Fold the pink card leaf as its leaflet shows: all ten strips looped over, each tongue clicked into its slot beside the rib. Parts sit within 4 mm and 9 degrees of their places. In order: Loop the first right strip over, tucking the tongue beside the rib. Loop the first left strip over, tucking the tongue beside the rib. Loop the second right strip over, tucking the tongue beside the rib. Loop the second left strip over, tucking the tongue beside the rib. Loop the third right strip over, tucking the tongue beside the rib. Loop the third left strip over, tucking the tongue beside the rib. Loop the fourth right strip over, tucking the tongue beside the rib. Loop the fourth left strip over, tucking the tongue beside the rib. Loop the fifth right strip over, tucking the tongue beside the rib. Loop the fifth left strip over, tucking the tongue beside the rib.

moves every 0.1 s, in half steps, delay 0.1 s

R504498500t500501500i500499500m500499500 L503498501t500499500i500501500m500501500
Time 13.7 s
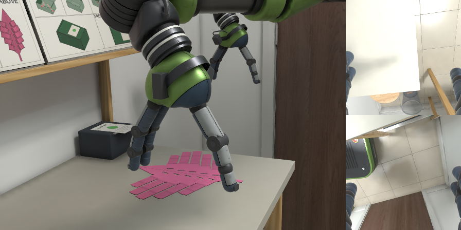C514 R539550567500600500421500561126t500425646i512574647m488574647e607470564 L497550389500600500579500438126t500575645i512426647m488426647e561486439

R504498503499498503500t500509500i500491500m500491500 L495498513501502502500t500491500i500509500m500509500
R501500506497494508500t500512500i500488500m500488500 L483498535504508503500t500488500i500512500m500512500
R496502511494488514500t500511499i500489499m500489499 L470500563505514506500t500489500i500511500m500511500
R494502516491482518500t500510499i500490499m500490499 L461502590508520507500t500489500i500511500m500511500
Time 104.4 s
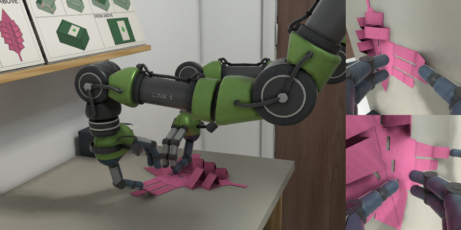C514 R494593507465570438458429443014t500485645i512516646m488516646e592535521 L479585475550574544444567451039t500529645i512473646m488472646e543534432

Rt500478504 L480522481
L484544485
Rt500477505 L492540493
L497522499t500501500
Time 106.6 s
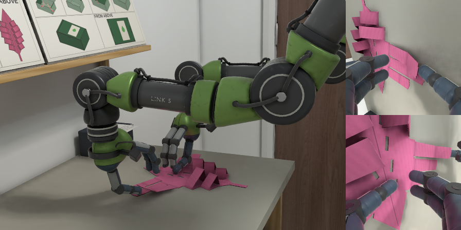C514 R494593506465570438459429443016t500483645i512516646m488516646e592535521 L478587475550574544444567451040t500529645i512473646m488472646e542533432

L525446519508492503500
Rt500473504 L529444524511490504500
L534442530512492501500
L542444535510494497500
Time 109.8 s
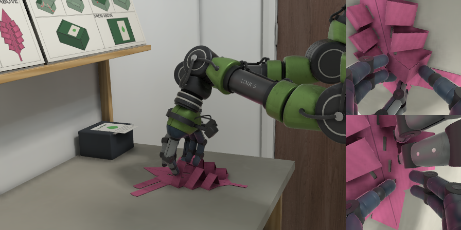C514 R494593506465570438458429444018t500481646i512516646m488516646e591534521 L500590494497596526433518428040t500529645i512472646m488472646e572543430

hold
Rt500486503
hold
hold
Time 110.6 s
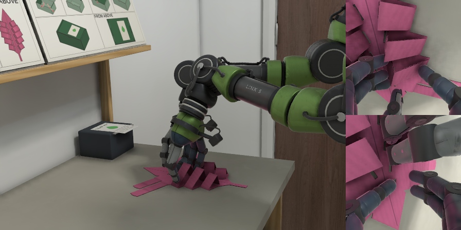C514 R494593506465570438458429444017t500482646i512516646m488516646e591534521 L500593494488598518434506425039t500528645i512472646m488472646e574543431

L500504500
L498504496
L498504496
Rt500487502 L498504496
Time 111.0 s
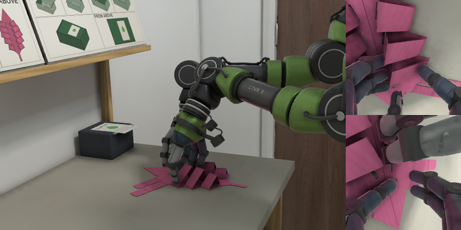C514 R494593506465570438458429444017t500482646i512516646m488516646e591534521 L500594494486598517434504425040t500528645i512472646m488471646e574543431

hold
L502502499501500497500t500501500
L503502501503500496500m500502500
L503502501505500496500i500502500
hold
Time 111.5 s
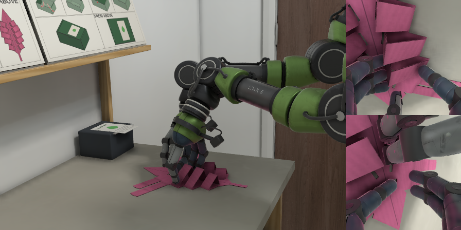C514 R494593506465570438458429444017t500482646i512516646m488516646e591534521 L500594494488598518434505425041t500529645i512471646m488472646e573543431

L502502499t500496500i500502500m500502500
Lt500494499i500504499m500504499
hold
hold
R504506500 L503494501504500494500t500497500i500501500m500502500
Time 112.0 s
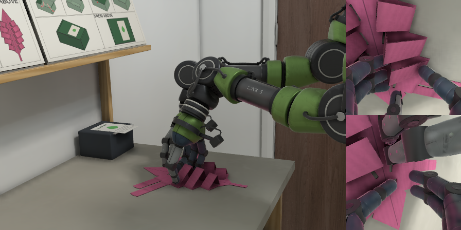C514 R494593506465570438458429444017t500482646i512516646m488516646e591534521 L500594494488598519434506425040t500529645i512472646m488472646e573543431

R504502500t500487502 L503484501506500488500t500501500i500499500m500499500
R498484501 L500476500506498486500
R496466506 L498470501508494485500t500502500i500498500m500498500
R508462525502494499500 L497470499507492483500
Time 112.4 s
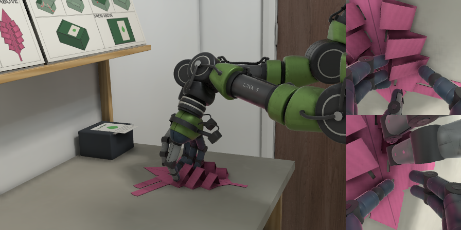C514 R493590507465570438458429444026t500473647i512516646m488516646e591534521 L500591494495597522436514424041t500530645i512472646m488472646e572543432

R526466550503488501500t500500499i500503500m500502500 L498470501509492482500t500500501i500499500m500500501
R542478578505480502500t500508498 L494476505511492477500t500493498i500505499m500505499
R551488597505476502500t500507498i500505500m500505500 L485482514514490473500t500497500i500503500m500503500
R550496609506472504500m500504500 L471492532517488467500t500495500i500509500m500505500
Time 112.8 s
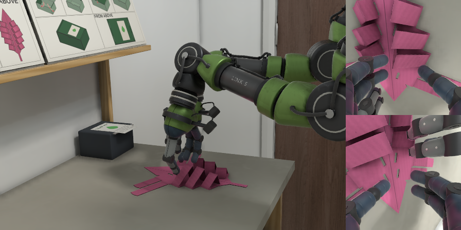C514 R499586518471571436464430438026t500476646i512519646m488519646e594535525 L499586496506596528443527422035t500526645i512474646m488474646e567542434

R547504611506470504500t500499499i500505500m500505500 L458502551519488466500t500493501m500508501
R541508604506472504500t500498500 L455510573523488465500t500496499i500502499m500503499
R535512592505474502500t500497500i500504500m500504500 L461514585524490466500t500485495i500510497m500512496
R529514568505478502500 L475522577526490467500t500496500i500504501m500505500
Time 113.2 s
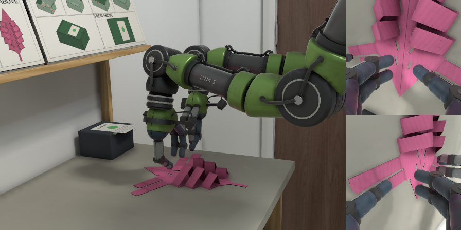C514 R506587535479573435476431431031t500476645i512523646m488523646e595535529 L493587505522589539455545423025t500521645i512479646m488479646e557538441

R523516547505482502500 L484530554527490469500i500502501m500502501
R515516526504488503500 L491540518530490470500t500501501i500500501m500500501
R508514512 L491542491529492473500t500486494i500511496m500511496
R504510503 L493530481522494481500t500496499i500504499m500504499
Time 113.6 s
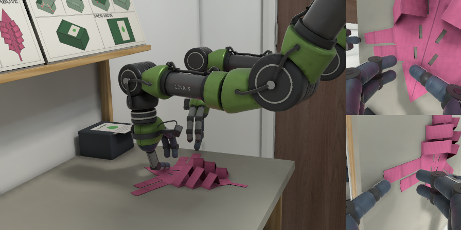C514 R510590543485574434484433428034t500474645i512525647m488525647e595535533 L490593514536576554469564430015t500516644i512483646m488484646e546532446

Lt500491497i500508498m500508498
Lt500509504i500494503m500494503
L504502498t500512504i500494502m500494502
Lt500514505i500494502
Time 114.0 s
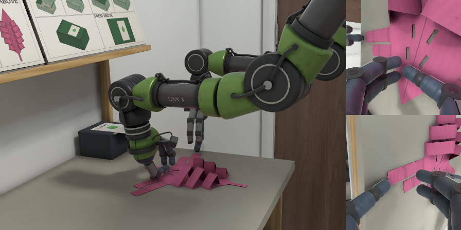C514 R510591543485574434484433428034t500474645i512525647m488525647e595535533 L489595513540570560475571434003t500508642i512488646m488488646e544531444

Lt500514505
Lt500515505
R499498498 Lt500516505
Lt500517505
Lt500519505
Lt500520505
